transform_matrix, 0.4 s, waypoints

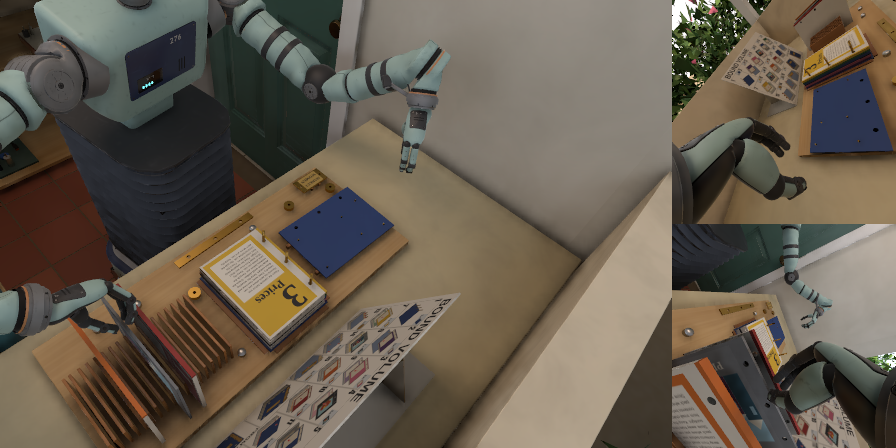R 515 -449 186, 39 16 -91, 6 98 20, 9, tips 13 28 104, 18 50 105, 3 50 105. L 659 174 167, 0 0 -100, -53 85 0, 39, tips 12 -14 104, 18 -65 105, 4 -65 106. Base. Camera 909 -555 858, -29 55 -78, 81 58 10
right matrix: -0.917 0.061 0.394 0.515 0.132 0.979 0.156 -0.449 -0.376 0.195 -0.906 0.186; gripper: 0.009; thumb: 0.013 0.028 0.104; index: 0.018 0.050 0.105; middle: 0.003 0.050 0.105
left matrix: -0.850 -0.527 0.000 0.659 -0.527 0.850 0.003 0.174 -0.002 0.002 -1.000 0.167; gripper: 0.039; thumb: 0.012 -0.014 0.104; index: 0.018 -0.065 0.105; middle: 0.004 -0.065 0.106
base: 0.000 0.000 0.000

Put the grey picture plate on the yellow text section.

right matrix: -0.918 0.061 0.393 0.513 0.131 0.979 0.155 -0.446 -0.375 0.193 -0.907 0.158; middle: 0.003 0.049 0.105
left matrix: -0.850 -0.527 0.001 0.659 -0.527 0.850 0.002 0.175 -0.002 0.001 -1.000 0.167; thumb: 0.012 -0.013 0.104; index: 0.018 -0.066 0.105; middle: 0.004 -0.066 0.106
